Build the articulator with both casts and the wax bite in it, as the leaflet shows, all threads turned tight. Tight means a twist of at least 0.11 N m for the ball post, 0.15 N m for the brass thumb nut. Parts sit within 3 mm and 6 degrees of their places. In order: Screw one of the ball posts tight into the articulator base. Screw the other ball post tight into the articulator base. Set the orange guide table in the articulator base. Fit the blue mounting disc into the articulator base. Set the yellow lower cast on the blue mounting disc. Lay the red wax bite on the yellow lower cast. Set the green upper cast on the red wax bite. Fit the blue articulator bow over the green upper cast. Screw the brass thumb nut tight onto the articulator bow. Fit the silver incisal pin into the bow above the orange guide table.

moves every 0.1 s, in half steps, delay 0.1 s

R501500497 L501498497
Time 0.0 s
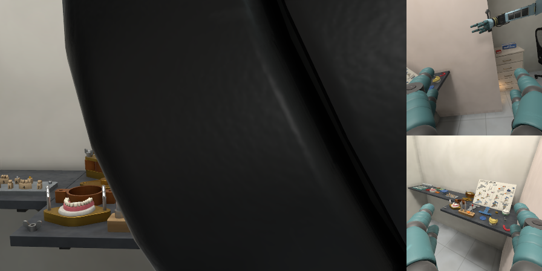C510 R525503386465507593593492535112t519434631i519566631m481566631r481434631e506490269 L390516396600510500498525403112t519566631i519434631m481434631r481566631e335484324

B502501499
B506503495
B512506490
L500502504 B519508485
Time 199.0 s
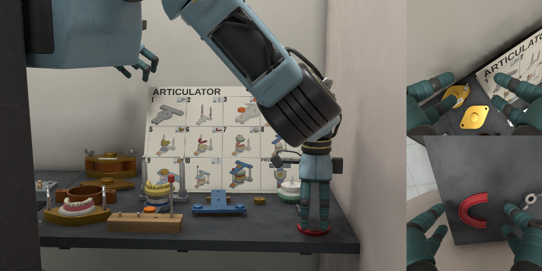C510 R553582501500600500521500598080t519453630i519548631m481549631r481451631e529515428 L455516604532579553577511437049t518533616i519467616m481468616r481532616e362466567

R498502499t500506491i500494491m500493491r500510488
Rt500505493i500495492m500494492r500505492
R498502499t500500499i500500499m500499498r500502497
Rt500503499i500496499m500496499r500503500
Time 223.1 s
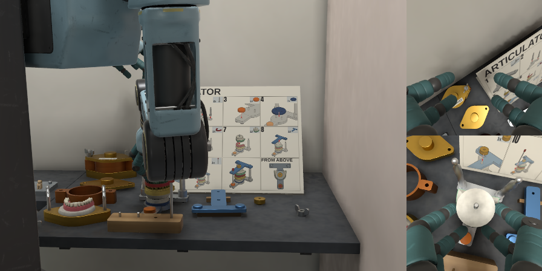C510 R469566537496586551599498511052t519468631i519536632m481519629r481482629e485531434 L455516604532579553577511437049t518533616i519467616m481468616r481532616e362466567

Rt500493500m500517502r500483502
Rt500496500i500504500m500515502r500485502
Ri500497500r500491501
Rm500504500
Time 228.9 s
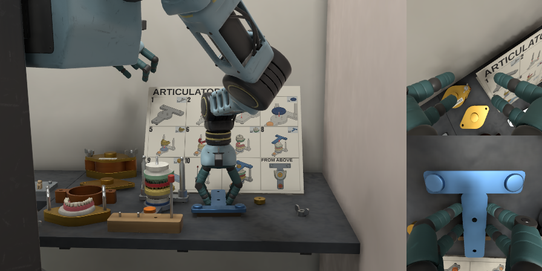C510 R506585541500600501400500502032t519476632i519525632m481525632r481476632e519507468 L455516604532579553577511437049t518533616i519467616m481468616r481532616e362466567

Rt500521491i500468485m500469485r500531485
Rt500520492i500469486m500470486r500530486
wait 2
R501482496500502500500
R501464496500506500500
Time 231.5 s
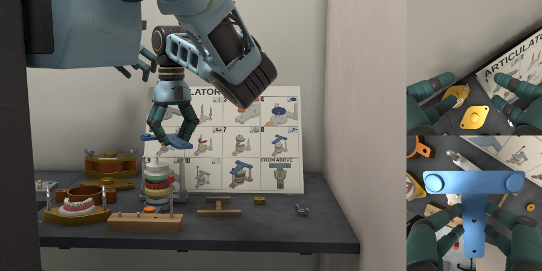C510 R478548540500600499595500531030t519478630i519523631m481523631r481477631e514507473 L455516604531579553577511437049t518533616i519467616m481468616r481532616e362466567

R450526508502588501500
R466528506503560500500
R483520502
hold
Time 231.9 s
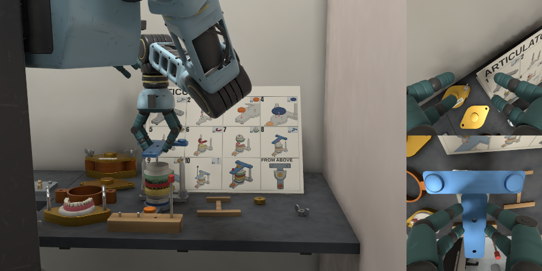C510 R470553542500600499599500483030t519478630i519523631m481523631r481477631e503511474 L455516604532579553577511437049t518533616i519467616m481468616r481532616e362466567

R498502496500504500500
hold
hold
R500498497
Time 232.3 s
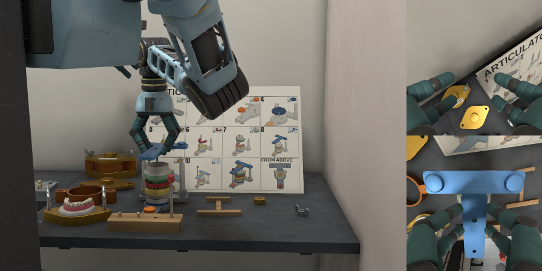C510 R469554542500600499598500480030t519478630i519523631m481523631r481477631e502512474 L455516604532579553577511437049t518533616i519467616m481468616r481532616e362466567

R500500497
R500504497501498498500
R500508497
R500510497
R500510497
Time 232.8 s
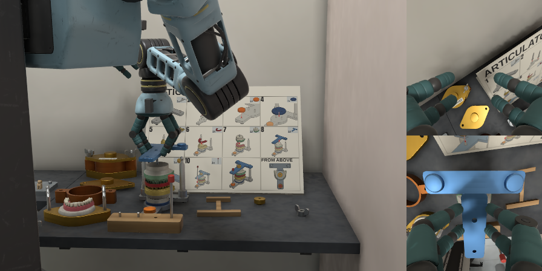C510 R469555542501600500598499481030t519478630i519523631m481523631r481477631e502512474 L455516604532579553577511437049t518533616i519467616m481468616r481532616e362466567

R500510497
R501512496
R501512496
R501512496
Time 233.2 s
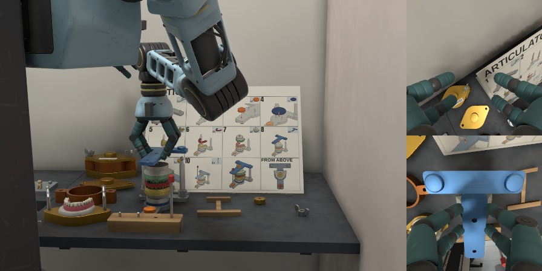C510 R469557542501600500598499481030t519478630i519523631m481523631r481477631e501512473 L455516604532579553577511437049t518533616i519467616m481468616r481532616e362466567

R500510497
R500510497
R500510497
R500510497
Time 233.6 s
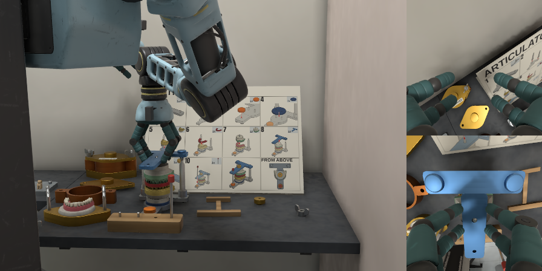C510 R469559542501600500598499481030t519478630i519523631m481523631r481477631e501513473 L455516604532579553577511437049t518533616i519467616m481468616r481532616e362466567

R500510497
R500508497
R500508497e504496501
hold
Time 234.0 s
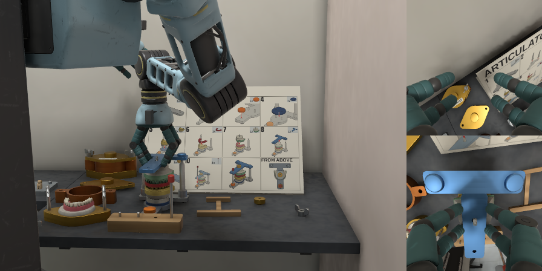C510 R469561542501600500598499481030t519478630i519523631m481523631r481477631e501513473 L455516604532579553577511437049t518533616i519467616m481468616r481532616e362466567

hold
hold
hold
R500498497
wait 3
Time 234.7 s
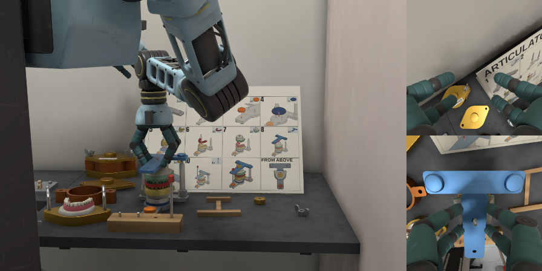C510 R469561542501600500598499481030t519478630i519523631m481523631r481477631e501513473 L455516604532579553577511437049t518533616i519467616m481468616r481532616e362466567

R500498497t499518493i500469485
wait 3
Rt500513496i500478492m500478492r500522492
Rt500504499i500493498m500493498r500507498
Rt500499500i500501500m500501500r500499500
Rt500497500i500503500m500503500r500497500
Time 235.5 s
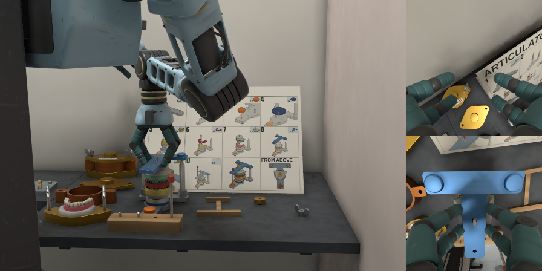C510 R469561542501600500598499481031t518477630i519523631m481524631r481477631e501513473 L455516604532579553577511437049t518533616i519467616m481468616r481532616e362466567

Rt500495500i500505500m500505500r500495500
hold
Rt500498500
Rt500499500i500502500r500498500
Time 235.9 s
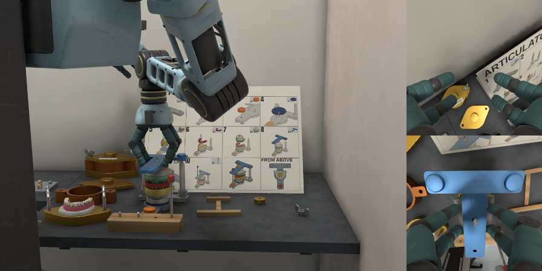C510 R469561542501600500598499481040t518472630i519528631m481528631r481473631e501513473 L455516604532579553577511437049t518533616i519467616m481468616r481532616e362466567

Rt500499501m500501500
Rr500499500
Rr500499500
Rt500499500
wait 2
R501496496
R501484496
R501466496
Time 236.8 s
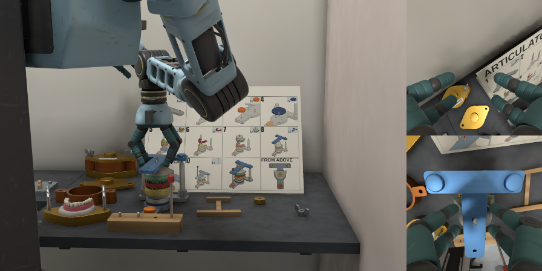C510 R469560542501600500598499481044t518470631i519530631m481529631r481470631e501513473 L455516604532579553577511437049t518533616i519467616m481468616r481532616e362466567

R504450495
R514442496
R548454492499506502500
R586472490499510502500
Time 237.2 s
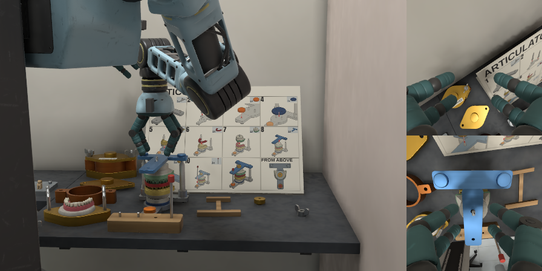C510 R470553542501600500598499481044t518470631i519530631m481529631r481470631e503512473 L455516604532579553577511437049t518533616i519467616m481468616r481532616e362466567

R623498489496516502500
R640518491496520502500
R646536493496522502500e557492472
R645548497497522500500
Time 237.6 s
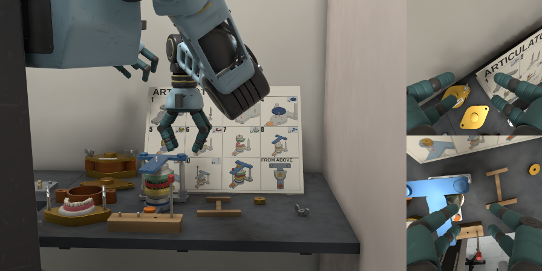C510 R489553540499600498596500472044t518470631i519530631m481529631r481470631e510512470 L455516604532579553577511437049t518533616i519467616m481468616r481532616e362466567

R642560500497520500500
R637568504497520500500
R631572504497518500500
R621572504498516499500
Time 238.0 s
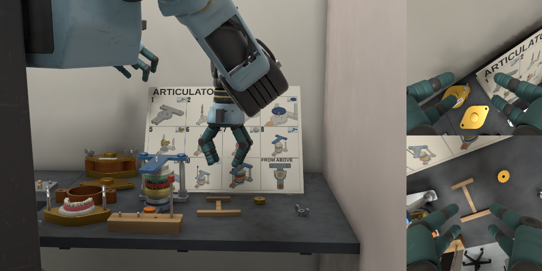C510 R512563541497600496592501461044t518470631i519530631m481529631r481470631e518510466 L455516604532579553577511437049t518533616i519467616m481468616r481532616e362466567

R594564502
R562552500501506498500
R531532500
R511516499
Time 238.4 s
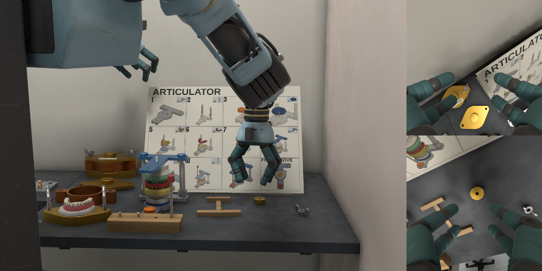C510 R528573542497600495589500455044t518470631i519530631m481529631r481470631e519507469 L455516604532579553577511437049t518533616i519467616m481468616r481532616e362466567

hold
hold
hold
hold
R501504496 L500502497
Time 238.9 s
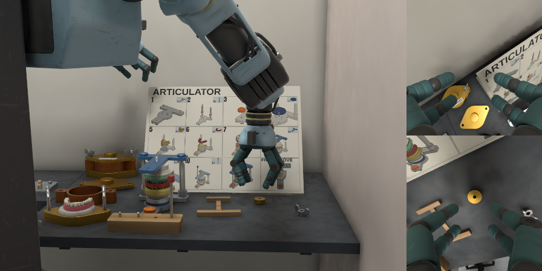C510 R528574542497600495589500455044t518470631i519530631m481529631r481470631e518507469 L455516604532579553577511437049t518533616i519467616m481468616r481532616e362466567

R501516496e503514503 L500516497e502518501
R500532497e503530503 L500532497e502534501
R500540497e503542503 L500542497e503548503
R498538499e500540503 L501538496e502544501
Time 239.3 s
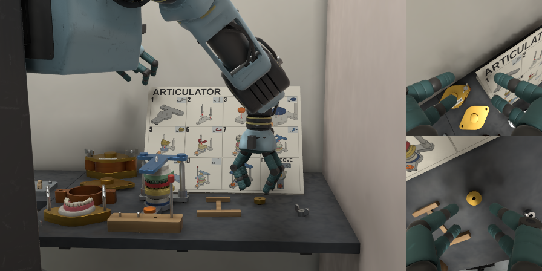C510 R528579542498600495589500455044t518470631i519530631m481529631r481470631e519511469 L455520604532579553577511437049t518533616i519467616m481468616r481532616e362470567

R500524497 L501524496
hold
hold
hold
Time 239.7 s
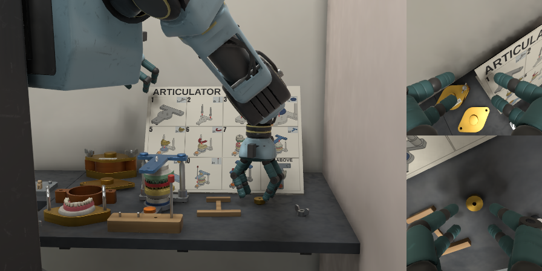C510 R528582542498600495589500455044t518470631i519530631m481529631r481470631e519514469 L455523604532579553577511437049t518533616i519467616m481468616r481532616e362473567

hold
hold
R501508498500502500500t500501500i500499500
R501516498t500506499i500491498m500491498r500509498 L500498497
R500520497t500503500i500497500m500497500r500503500
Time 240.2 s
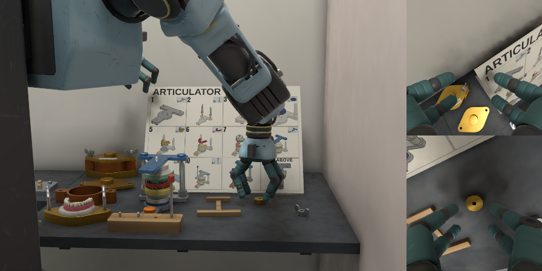C510 R528582542498600495589500455044t518470631i519530631m481529631r481470631e519514469 L455523604532579553577511437049t518533616i519467616m481468616r481532616e362473567

R500520497t500508498i500488497m500487497r500513497
Rt500500501i500501501m500501501r500499501
Ri500502501
R500502497t500497501
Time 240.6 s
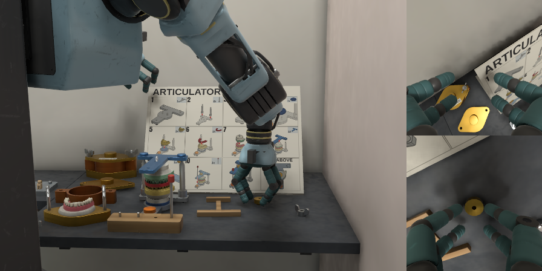C510 R528585542497600495589500455029t518476630i519522630m481521630r481479630e517514470 L455523604532579553577511437049t518533616i519467616m481468616r481532616e362473567

R500500497
hold
Rm500501500
Rt500512500i500488500m500488500r500512500
hold
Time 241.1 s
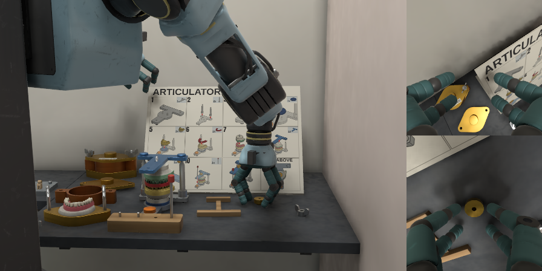C510 R529586542498600495589500455036t518474631i519526631m481526631r481474631e517514471 L455523604532579553577511437049t518533616i519467616m481468616r481532616e362473567

Rt500504500i500497500m500497500r500503500
Rt500504498i500492497m500493497r500507497
Rt500509496i500483493m500487494r500513494
Rt500514494i500476490m500479491r500521491
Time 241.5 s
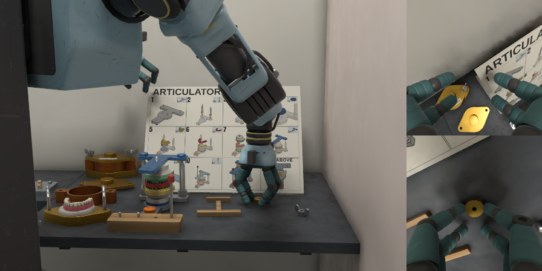C510 R529586542498600495589500455023t518481631i519520631m481516630r481484630e517514471 L455523604532579553577511437049t518533616i519467616m481468616r481532616e362473567

Ri500478490m500484492r500516492
Rt500515494i500476490m500489495r500511495
hold
hold
R500482497
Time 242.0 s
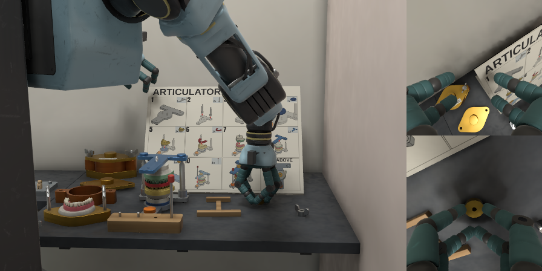C510 R529586542498600495589500455020t518482630i519518631m481506626r481494626e517514471 L455523604532579553577511437049t518533616i519467616m481468616r481532616e362473567

R498466496500498500500
R491450498502482501500
R483444499502458501500
R469442503503428503500
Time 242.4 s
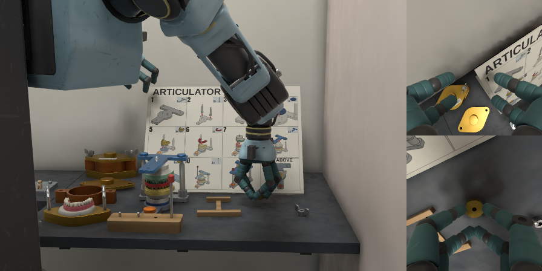C510 R528582542498600495590500456020t518482630i519518631m481506626r481494626e519514469 L455523604532579553577511437049t518533616i519467616m481468616r481532616e362473567

R458440504503404505500
R452438505503388505500
R448436507505380507500
R448438507505378507500e515474513
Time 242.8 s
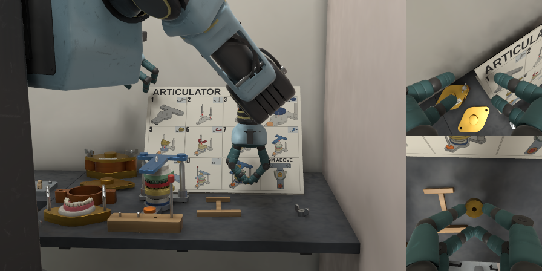C510 R522572543498600496600502502020t518482630i519518631m481506626r481494626e521513468 L455523604532579553577511437049t518533616i519467616m481468616r481532616e362473567

R448440507505376507500e514470517
R449442505503376505500
R448446504503374505500
R448452501503372505500
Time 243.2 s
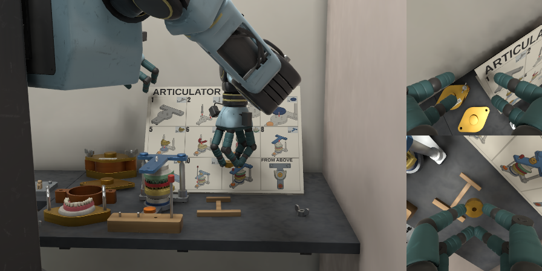C510 R514562545497600497575504566020t518482630i519518631m481506626r481494626e524509470 L455523604532579553577511437049t518533616i519467616m481468616r481532616e362473567

R450458498505370507500
R451464496505370507500
R451468493505368507500
R451470493503368505500
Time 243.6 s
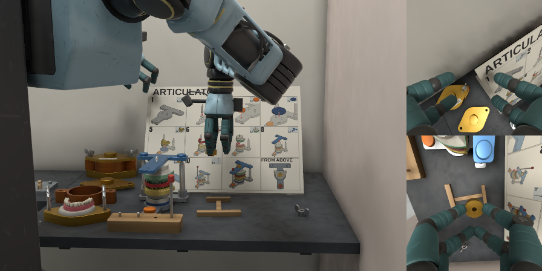C510 R505555545497600497511503599020t518482630i519518631m481506626r481494626e525505472 L455523604532579553577511437049t518533616i519467616m481468616r481532616e362473567

R449472492503366505500e504472517
R449472492505368507500
R449474492505368507500
R449472492506368505500
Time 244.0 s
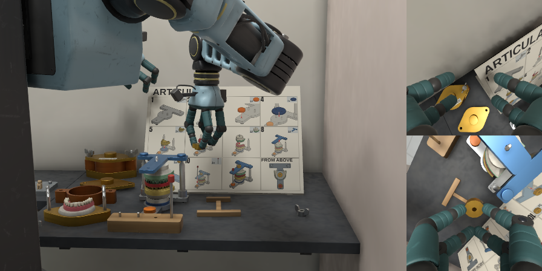C510 R497551545497600497439501580020t518482630i519518631m481506626r481494626e525501475 L455523604532579553577511437049t518533616i519467616m481468616r481532616e362473567

R451472493506366505500
R449472492506366505500
R452474492506366505500
R451474491506368505500
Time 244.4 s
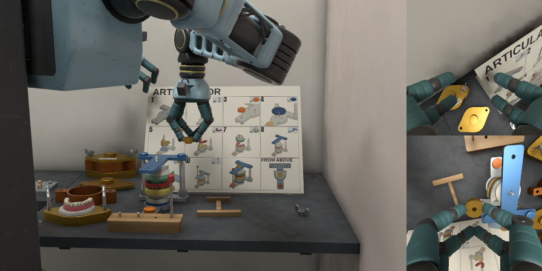C510 R489546544496600497401497516020t518482630i519518631m481506626r481494626e525498477 L455523604532579553577511437049t518533616i519467616m481468616r481532616e362473567

R451472493506368505500
R449472492506368505500
R451472493507368504500
R449472492507366504500
